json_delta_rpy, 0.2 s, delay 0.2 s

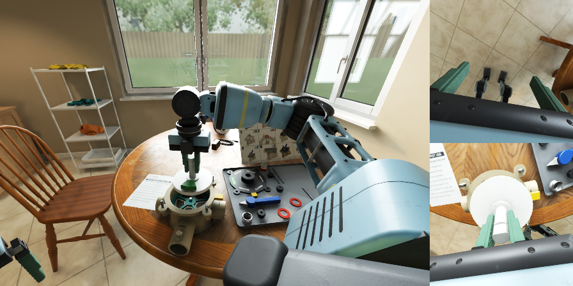R 485 -390 965, 1 -1 -100, -89 -47 -1, 22. L 539 31 928, 0 0 -100, 0 -100 0, 110. Base. Head -56 27. Camera 188 -76 1270, 50 -74 -45, -83 -56 0

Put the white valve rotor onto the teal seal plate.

{"right": {"grip": 0.00}}
